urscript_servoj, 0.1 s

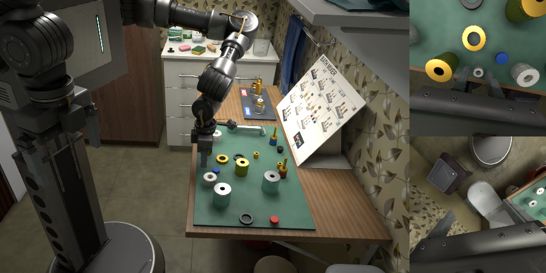R joints 142 38 -124 143 -60 25 -170, 351 -260 1210, 0 0 -100, 0 100 0, 110. L joints 83 25 -115 114 -67 -17 22, 410 181 910, -1 0 -100, 43 -90 0, 38. Torso joints 862. Base. Camera 740 -531 1561, -34 74 -58, 90 44 4
servoj([2.4813, 0.6716, -2.1688, 2.5038, -1.0389, 0.4308, -2.9756]) # right
rq_move(0) # right
servoj([1.4418, 0.4412, -1.9992, 1.9931, -1.1679, -0.2942, 0.3923]) # left
rq_move(168) # left
set_torso([0.862])
set_base([0.000, 0.000, 0.0000])

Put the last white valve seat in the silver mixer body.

servoj([1.4427, 0.4410, -1.9985, 1.9932, -1.1687, -0.2936, 0.3931]) # left
rq_move(226) # left
set_base([0.000, 0.000, 0.0004])
